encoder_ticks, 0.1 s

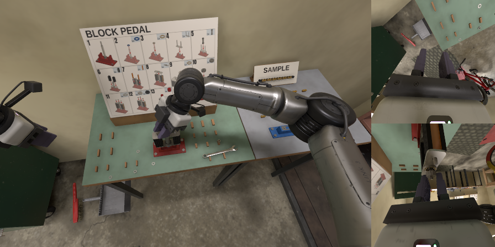R joints 78 25 -80 100 104 -71 136, 465 29 153, -25 52 -82, -90 -43 0, 17. L joints 90 70 -83 115 92 -87 5, 471 346 202, 13 -11 -99, -65 -76 0, 31. Torso joints 272. Base. Head -8 60. Camera 226 -10 604, 49 -7 -87, -14 -99 0
2934,2328,1142,3183,3229,1239,3593,17,3074,2839,1106,3357,3097,1061,2110,31,272,0,0,2048,1954,2732

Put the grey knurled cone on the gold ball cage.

2934,2328,1142,3181,3228,1239,3590,32,3074,2839,1106,3356,3097,1061,2110,31,271,0,0,2048,1954,2732
